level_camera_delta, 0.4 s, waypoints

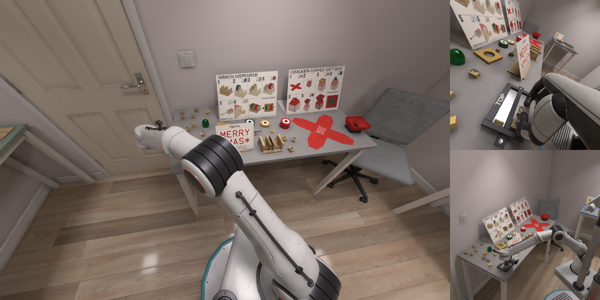R -176 679 507, -1 98 19, 99 -1 11, 5, tips 24 47 155, 25 85 156, 9 64 89, -15 60 80, -31 59 72. Base. Camera 721, 0 77 64, 100 0 0

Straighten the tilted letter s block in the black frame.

R499507503499501499495t501508497i501494498m500500500r500500500l501500500
